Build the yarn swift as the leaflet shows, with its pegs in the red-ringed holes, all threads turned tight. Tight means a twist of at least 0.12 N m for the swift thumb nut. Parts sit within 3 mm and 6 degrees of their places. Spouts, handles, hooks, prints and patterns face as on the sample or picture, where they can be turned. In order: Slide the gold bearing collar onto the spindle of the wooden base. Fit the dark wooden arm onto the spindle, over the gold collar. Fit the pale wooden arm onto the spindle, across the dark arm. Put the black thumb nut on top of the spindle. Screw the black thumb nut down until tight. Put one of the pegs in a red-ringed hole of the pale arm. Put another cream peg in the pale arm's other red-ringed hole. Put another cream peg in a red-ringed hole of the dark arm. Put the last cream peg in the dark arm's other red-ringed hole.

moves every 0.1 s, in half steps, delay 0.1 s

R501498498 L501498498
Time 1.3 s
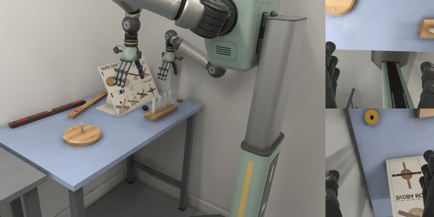C524 R516626669501600500440501420126t500425645i523574647m500574647r477574647e577597608 L470598546501600500560500580126t500576645i523426647m500426647r477426647e454498480

R501504496
R501510493500502500500
R503524487500504500500
R507538477500506500500
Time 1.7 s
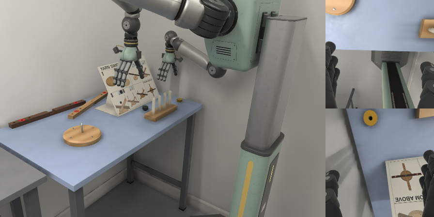C524 R516629667501600500438501421126t500425645i523574647m500574647r477574647e578598607 L470598546501600500560500580126t500576645i523426647m500426647r477426647e454498480

R522548461500506500500
R541548451502508501500
R556544443502508501500 L504498498
R566536438499506502500
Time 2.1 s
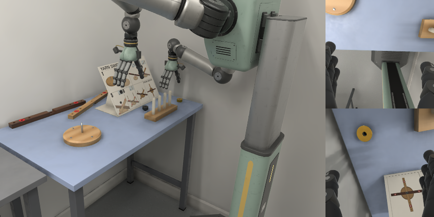C524 R524640657501600501434501425126t500425645i523574647m500574647r477574647e588604597 L470598546501600500560500580126t500576645i523426647m500426647r477426647e454498480

R570528436
R571522435
R568518435
R568518429e572510443
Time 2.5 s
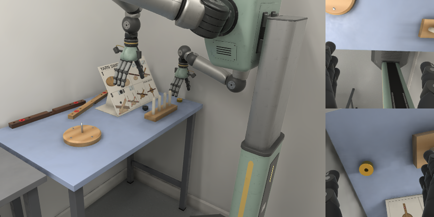C524 R539645643500600500433500425126t500425645i523574647m500574647r477574647e603609583 L470598546501600500560500580126t500576645i523426647m500426647r477426647e454498480

R561514425500498500500
R553510422500494500500
R538506425498492499500
R517502436498492499500
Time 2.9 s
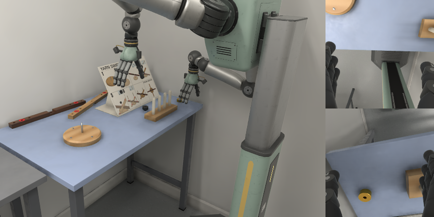C524 R550647627500600500436500423126t500425645i523574647m500574647r477574647e618609571 L470598546501600500560500580126t500576645i523426647m500426647r477426647e454498480

R505500451500492500500
R497498469
R499498483
hold
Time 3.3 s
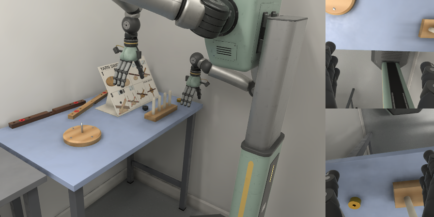C524 R550647619500600501439500421126t500425645i523574647m500574647r477574647e622609568 L470598546501600500560500580126t500576645i523426647m500426647r477426647e454498480

R501498498500498500500
hold
hold
R503500500
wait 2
R504498501
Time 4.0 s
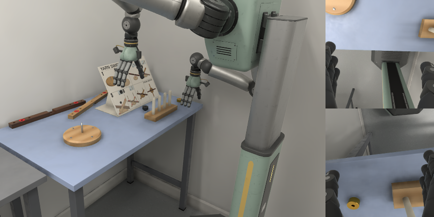C524 R550647619500600501440500420126t500425645i523574647m500574647r477574647e622609568 L470598546501600500560500580126t500576645i523426647m500426647r477426647e454498480

hold
hold
R501500498
B500501498
B500503492
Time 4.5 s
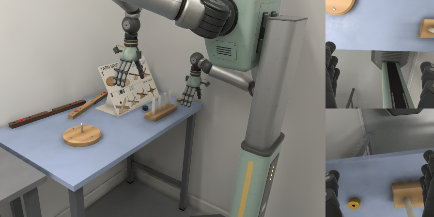C524 R550647619500600501440500420126t500425645i523574647m500574647r477574647e622609568 L470598546501600500560500580126t500576645i523426647m500426647r477426647e454498480

B500506484
B501510476
B501513468
B501515460
